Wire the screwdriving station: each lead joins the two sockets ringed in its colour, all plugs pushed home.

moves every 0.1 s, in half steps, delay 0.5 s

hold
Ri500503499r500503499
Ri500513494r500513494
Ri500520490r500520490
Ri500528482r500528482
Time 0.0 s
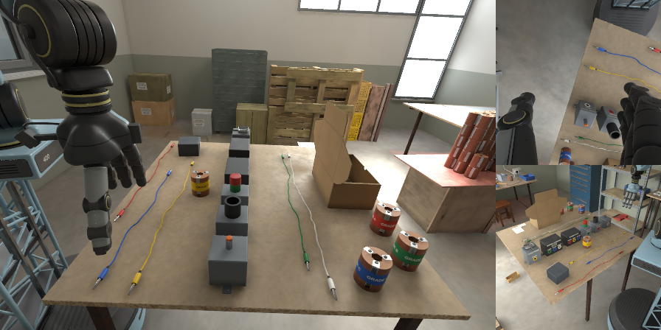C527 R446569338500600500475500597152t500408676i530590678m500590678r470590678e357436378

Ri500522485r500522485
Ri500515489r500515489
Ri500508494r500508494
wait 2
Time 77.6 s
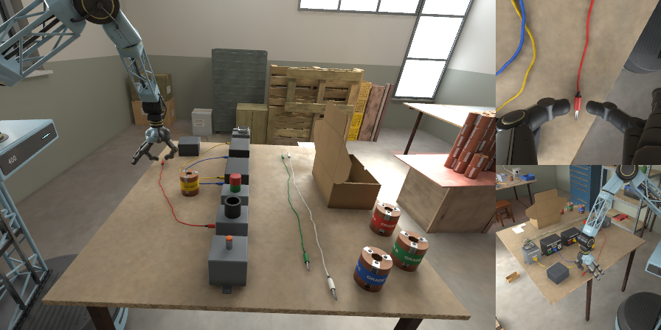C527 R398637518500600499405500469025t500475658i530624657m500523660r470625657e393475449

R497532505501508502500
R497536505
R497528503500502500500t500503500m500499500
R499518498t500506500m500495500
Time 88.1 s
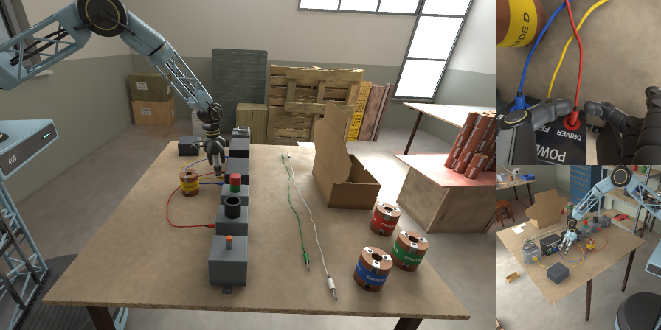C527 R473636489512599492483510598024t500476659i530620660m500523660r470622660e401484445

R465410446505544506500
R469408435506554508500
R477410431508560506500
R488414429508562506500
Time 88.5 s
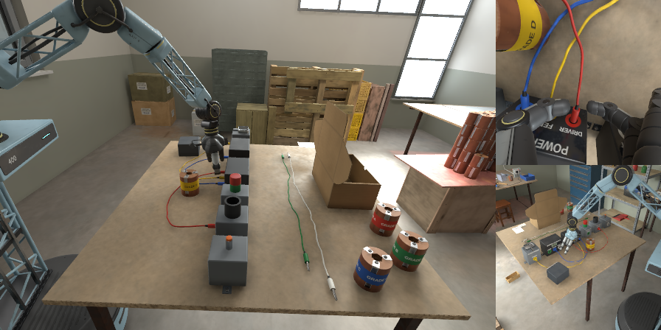C527 R471631488512599492486510599025t500475657i530625657m500523660r470620661e398478443

R505422424508560506500
R530444413509556505500
R551466411508548504500
R552486428505534503500
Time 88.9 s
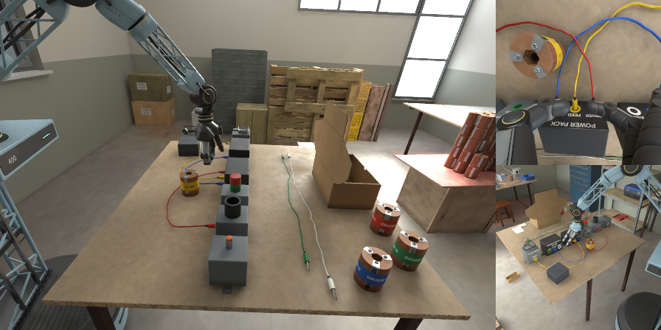C527 R465612477506600493518506598025t500475657i530625657m500523660r470623658e387463434

R542496450503518503500
R521500475500508500500
R507500489
hold
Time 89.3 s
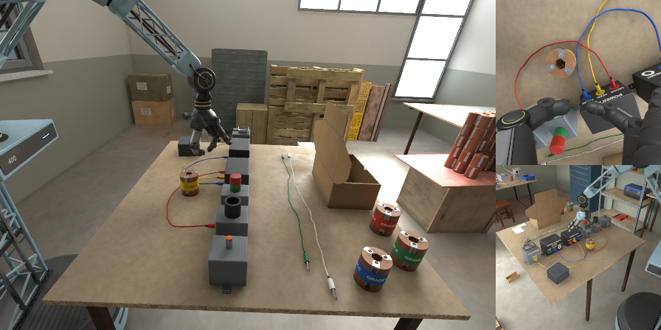C527 R468598460501600498557501582025t500475657i530625657m500523660r470623658e384457424

hold
B501500500
B508500500
B520500500
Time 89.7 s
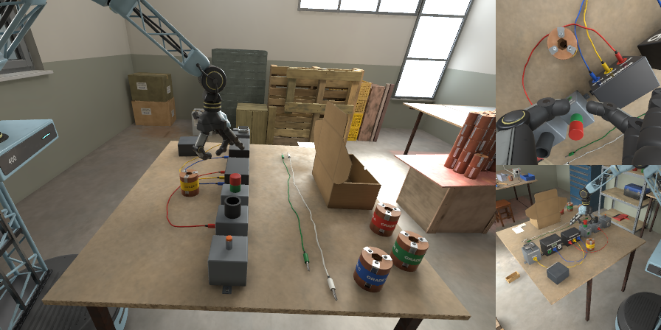C527 R475597451500600500567500574025t500475657i530625657m500523660r470623658e386459421

R504502502 B534500500
B547500500
B556500500
B561500499
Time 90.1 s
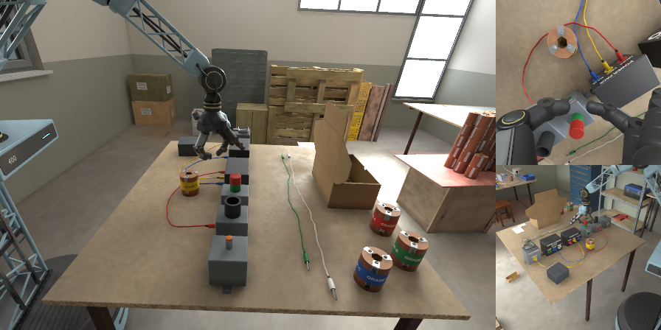C527 R475597451500600500567500574025t500475657i530625657m500523660r470623658e387459421

B562500499
B560500500
B553500500
B544500500
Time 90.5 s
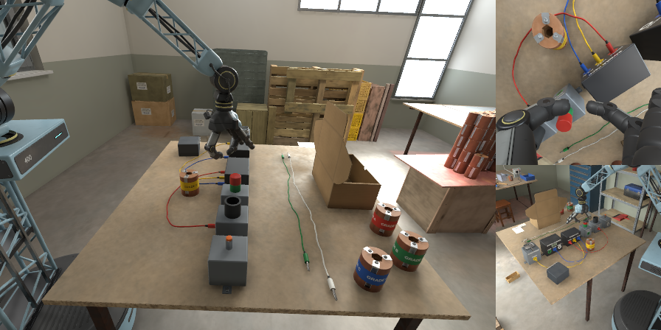C527 R491596455501600500567500574025t500475657i530625657m500523660r470623658e405459426

B531500499
B517500500
hold
hold
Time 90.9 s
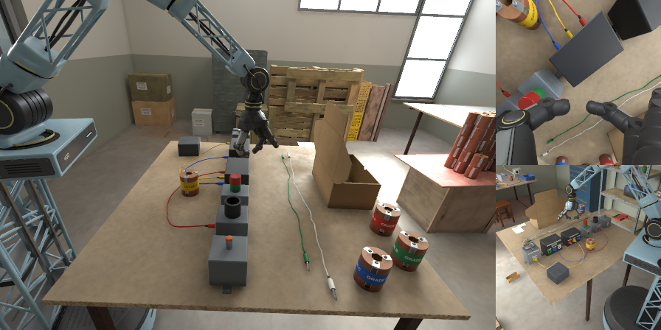C527 R516597461500600500567500574025t500475657i530625657m500523660r470623658e429459432

hold
hold
R500500497
R501502492
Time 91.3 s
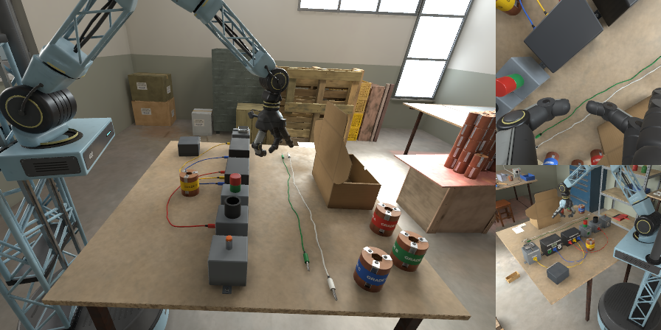C527 R527597464500600500567500574025t500475657i530625657m500523660r470623658e437459434

R508510472500502500500
R516518450500506500500
R525528423500514500500
R531534402500520500500
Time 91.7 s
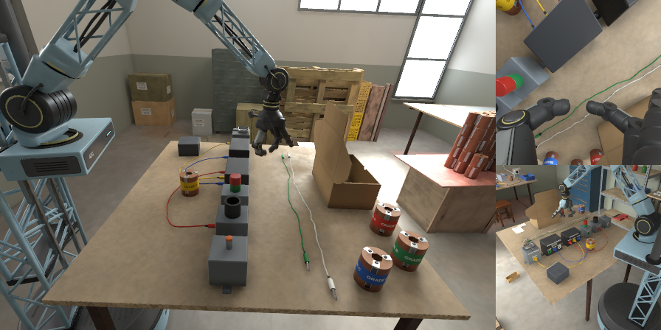C527 R526597464500600500567500574025t500475657i530625657m500523660r470623658e437459434

R533540390500524500500
R537540387500526500500
R535540388500528500500
R535540388500530500500
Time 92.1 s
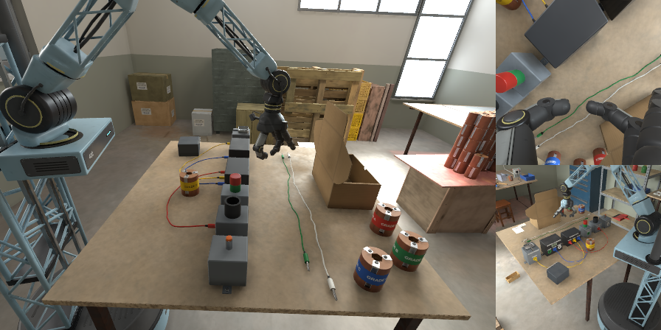C527 R529599457500600500569500572025t500475657i530625657m500523660r470623658e440462430

R534540387500532497500
R535540388500532497500
R535540388499530498500
R533542390499528498500
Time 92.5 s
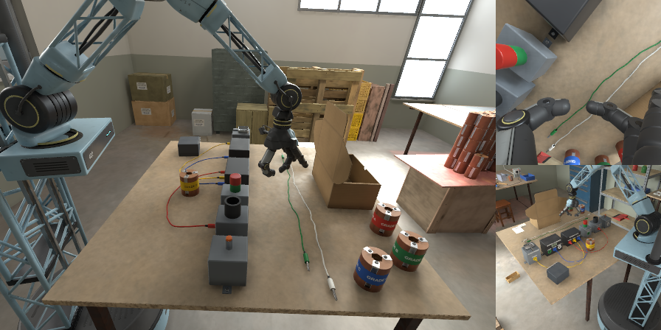C527 R536608434499600500581501559025t500475657i530625657m500523660r470623658e446469421

R533548392499528498500
R533552395499526498500
R531560405500522500500
R526562422500516500500
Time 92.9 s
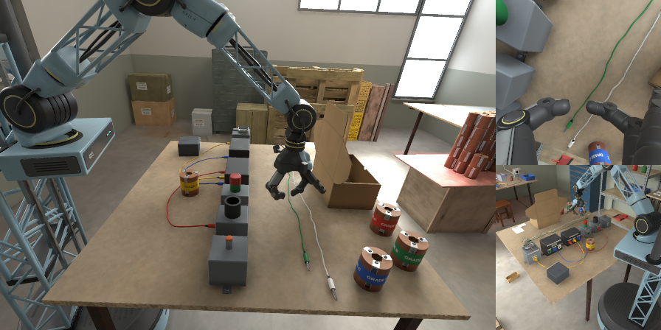C527 R544616410500600500592500538025t500475657i530625657m500523660r470623658e452478411

R515550449499510498500
R507534476
R502516493
R500510497
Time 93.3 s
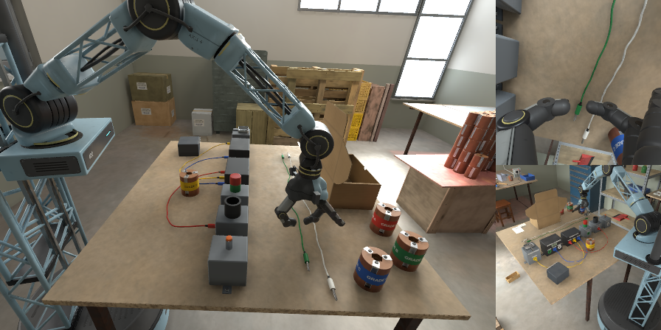C527 R551627387499600500598501519025t500475657i530625657m500523660r470623658e459492402

hold
R500500500
hold
hold
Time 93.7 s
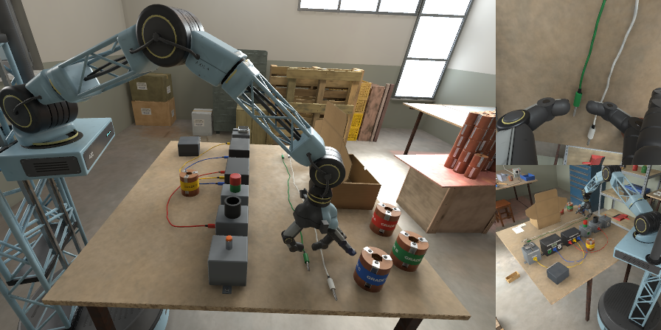C527 R554636378499600500599501513025t500475657i530625657m500523660r470623658e462500398

hold
R500518500502496499500
R500534497502492499500
R500538497500494500500
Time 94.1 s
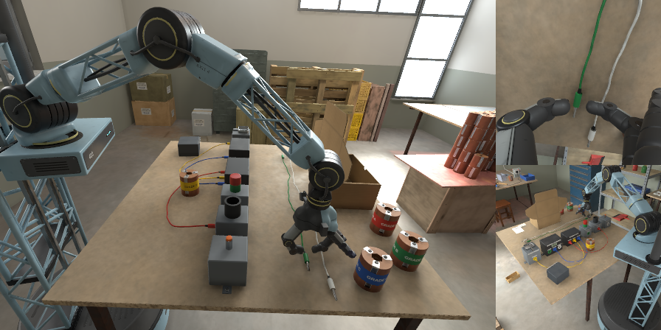C527 R554637378500600500599500513025t500475657i530625657m500523660r470623658e462500398

R502528499t500501500m500498500r500501499
R500518500t500505500m500495500
R500510500
Rm500496501r500502498
Rt500503501m500496501
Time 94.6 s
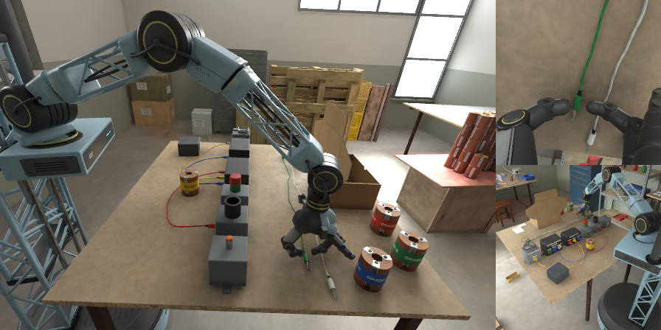C527 R554642377500600500599500516025t500475657i530625657m500523660r470623658e463504397

Rm500496501
Rt500503501m500496501
R500506500t500503500m500495500
Rt500504500m500499500
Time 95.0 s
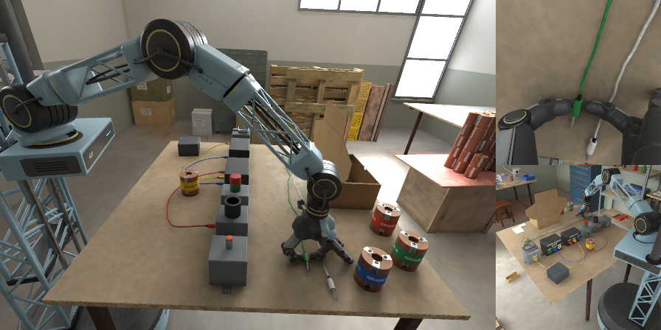C527 R555644377500600500599500517018t500478657i530625657m500519659r470622659e464505397

Rt500506497i500498501m500489494r500501499
Rt500513492i500495504m500478486r500498502
Rt500518488i500493506m500469478r500494505
Ri500492506m500471479r500491507
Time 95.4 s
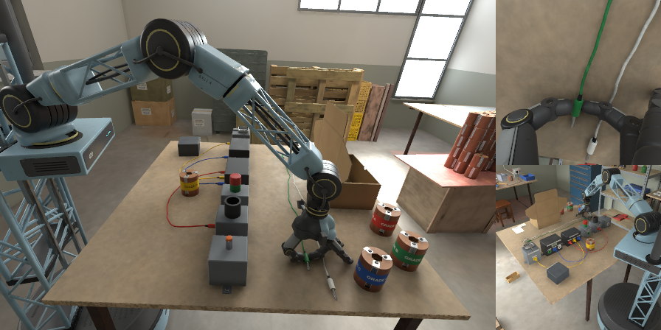C527 R554644377500600500599500517012t500480658i530625657m500515660r470622660e464505397

R499500498t500519489i500492506m500471479r500490508
R496480498i500492506m500471480r500490507
R496454498i500492506r500492506
R496416495i500492505m500470479
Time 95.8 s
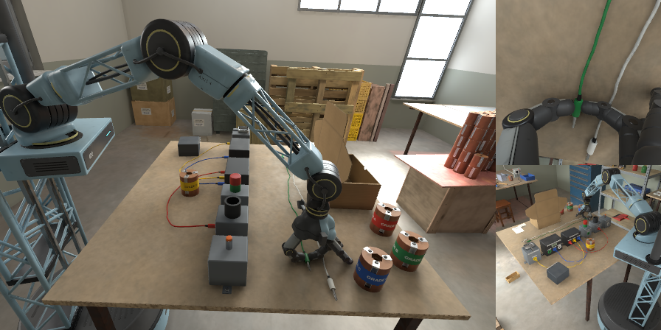C527 R555645377500600500599500517007t500483656i530622659m500512659r470621660e464505397

R495388494i500492505r500495503
R491374489i500492505r500498501
R490376488i500492505
R482386484i500492505r500497502
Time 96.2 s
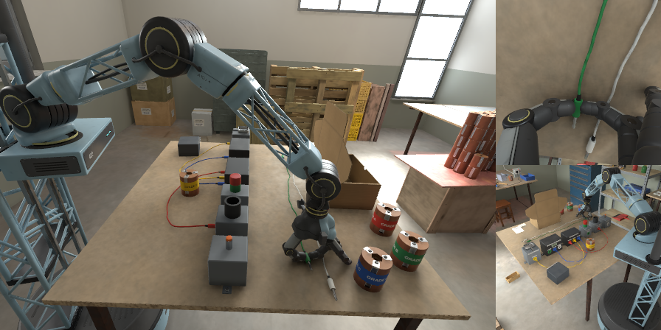C527 R555642377501600500599499517005t500484656i530614665m500512659r470611668e462502397

R468400490
R451430532502494499500
R442462581502484499500
R441478611502476499500m500470478r500501499
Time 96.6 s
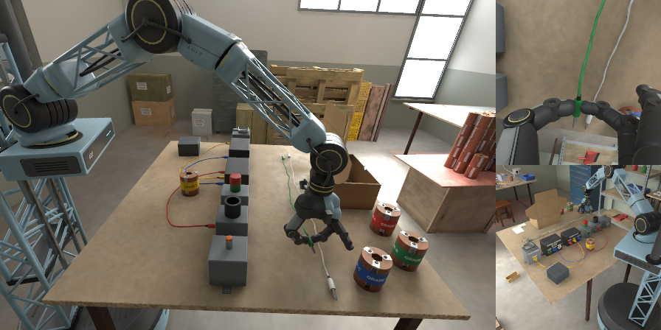C527 R553619375501600500599499517005t500484656i530605671m500512659r470607671e455487397

R444480614502470499500
R442478612500466497500
R444478614500464497500r500498501
R439480612503462497500
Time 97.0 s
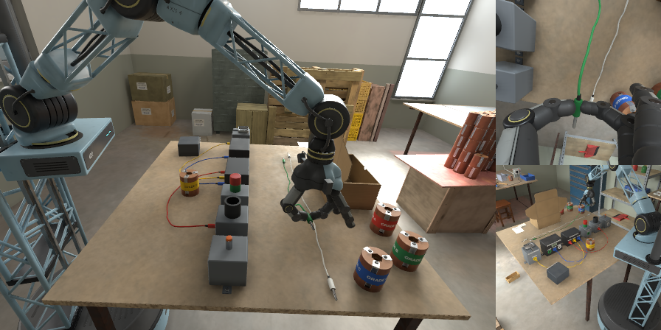C527 R545601378502600501598498520005t500484656i530598675m500512659r470604673e445471401

R432482603504460499500r500496502
R416482590504458499500
R403484577503458497500
R389488557505456496500t500518489r500497501
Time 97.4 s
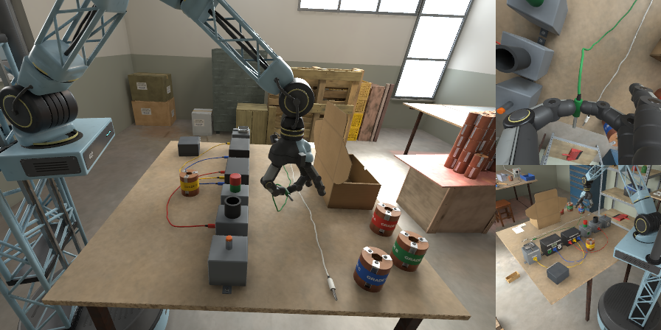C527 R533596402504600501591496542005t500484656i530598675m500512659r470605672e435458409

R381494541506456498500
R376502529506458501500r500497501
R376510522506458501500r500496501
R380526511506458501500
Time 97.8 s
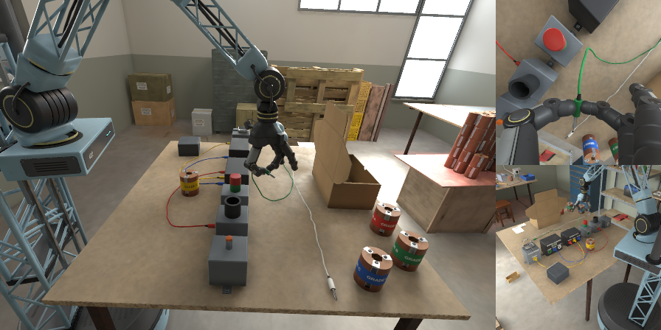C527 R517593423506600504574493566005t500484656i530598675m500512659r470601674e422448413

R386544500506460501500
R408574493506462501500
R433598488506464501500
R467616488504466502500e589556460
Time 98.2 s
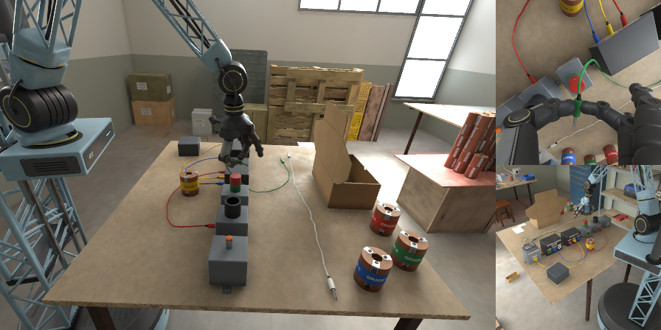C527 R492592432506599509549489586005t500484656i530598675m500512659r470597675e407438411

R496620493504470502500e608570483
R510614502503476500500e606574496
R511600507502484499500e590570499
R505566509500492500500
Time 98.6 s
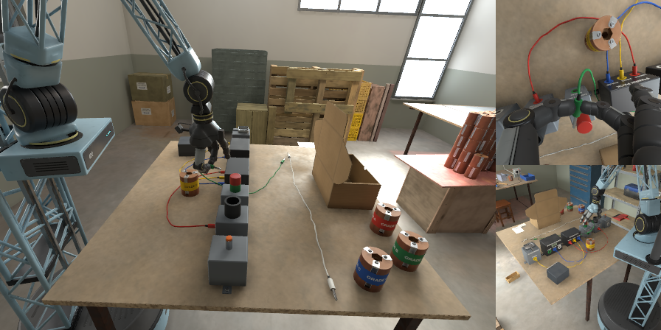C527 R470604432504599514522486596005t500484656i530598675m500512659r470594676e407440404

R503534510
R501512507
R498506504
hold
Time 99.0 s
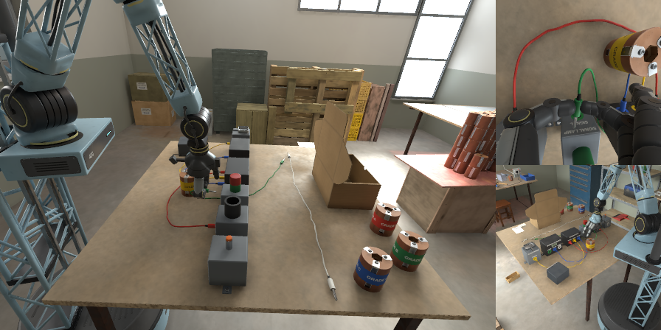C527 R469628431500599517502483598005t500484656i530598676m500512659r470594676e429455401

hold
hold
R502500499502496499500
R506502498500486497500
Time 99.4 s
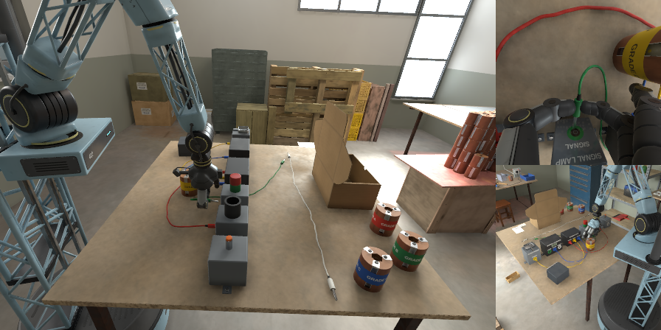C527 R469636433499599517500483599005t500484656i530598676m500512659r470594676e434459402

R507504496499482496500
R510502500500488497500
R510500500
R510500500
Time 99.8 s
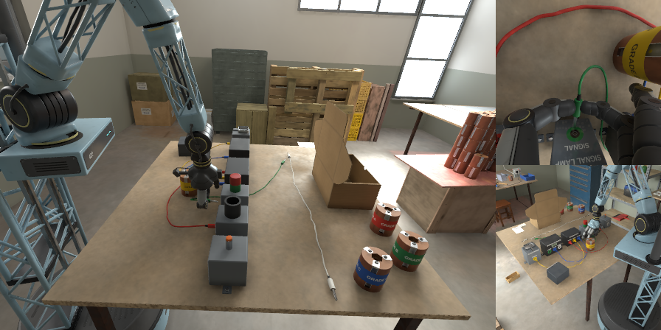C527 R469636433500599517500483599005t500484656i530598676m500512659r470594676e434459402

R511500501
R511500501
R512500498
R511500501500498497500
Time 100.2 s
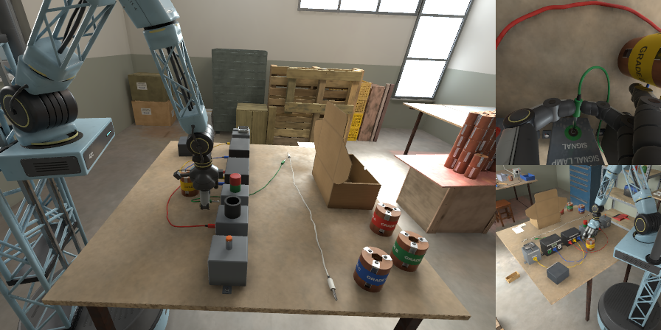C527 R471636433500598517490483598005t500484656i530598676m500512659r470594676e434460400

R511500501501498494500
R510500500499496493500
R510500500501496492500
R513500500501496492500
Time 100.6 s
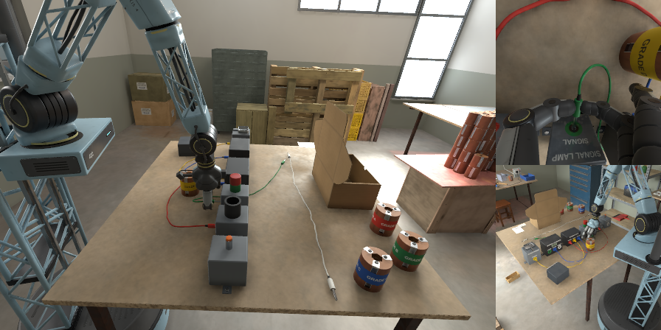C527 R473636433500598517490483598005t500484656i530598676m500512659r470594676e435460400

R516500500501498492500
R518498500499498493500
R518500500501498494500
hold
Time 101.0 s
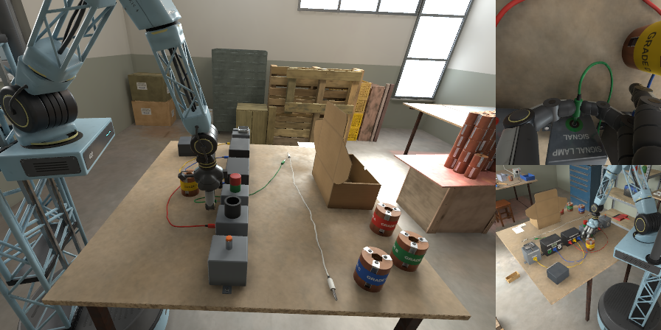C527 R475636433503598517488483598005t500484656i530598676m500512659r470594676e435460400

hold
R506500501t500512494m500478486
R502500499t500503499m500494498
R499500498t500499500m500499500
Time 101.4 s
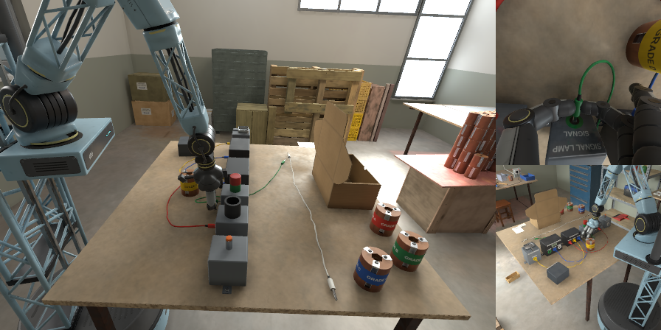C527 R477636433508598518485483598005t500484656i530598676m500512659r470594676e434460399

R496500498500500497500m500500499
R484502500501498494500t500499499m500500499
R474502500502498493500t500503499i500526482m500494497r500529482
R474500500501500494500t500512495i500521486m500482490r500524486
